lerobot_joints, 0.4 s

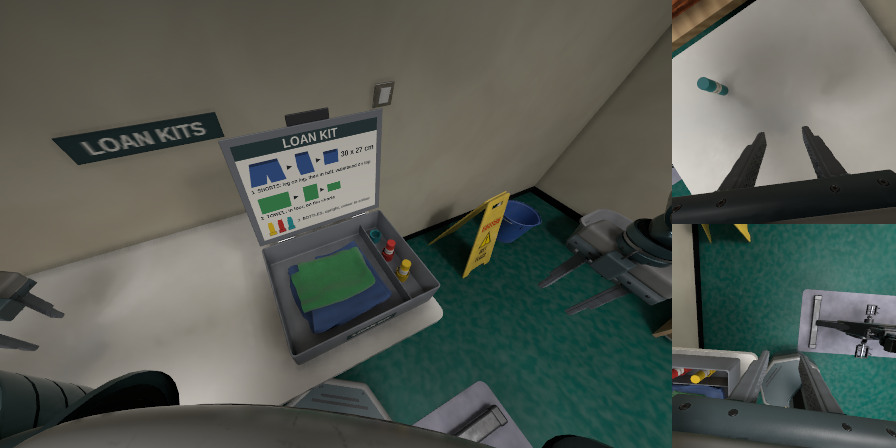R joints 85 86 -82 134 -88 92 -68, 382 -434 268, 0 0 -100, -89 -45 0, 50. L joints 88 120 -105 119 -109 76 -81, 203 709 166, -2 19 -98, 100 10 0, 60. Torso joints 798. Base. Head 7 49. Camera 129 10 721, 65 8 -75, 12 -99 0
{"right_j1.pos": 84.7, "right_j2.pos": 85.9, "right_j3.pos": -81.8, "right_j4.pos": 134.2, "right_j5.pos": -88.2, "right_j6.pos": 92.4, "right_j7.pos": -68.5, "right_grip.pos": 39, "left_j1.pos": 88.3, "left_j2.pos": 120.0, "left_j3.pos": -105.1, "left_j4.pos": 119.2, "left_j5.pos": -109.0, "left_j6.pos": 76.5, "left_j7.pos": -81.5, "left_grip.pos": 47, "t1.pos": 798.0, "forward.pos": 0.0, "left.pos": 0.0, "turn_left.pos": 0.0, "pan.pos": 6.9, "tilt.pos": 48.8}

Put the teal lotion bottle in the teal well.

{"right_j1.pos": 84.7, "right_j2.pos": 85.8, "right_j3.pos": -81.8, "right_j4.pos": 134.2, "right_j5.pos": -88.1, "right_j6.pos": 92.4, "right_j7.pos": -68.5, "right_grip.pos": 39, "left_j1.pos": 88.2, "left_j2.pos": 128.2, "left_j3.pos": -108.0, "left_j4.pos": 112.1, "left_j5.pos": -108.7, "left_j6.pos": 71.7, "left_j7.pos": -87.6, "left_grip.pos": 47, "t1.pos": 797.4, "forward.pos": 0.0, "left.pos": 0.0, "turn_left.pos": 0.0, "pan.pos": 6.9, "tilt.pos": 48.7}
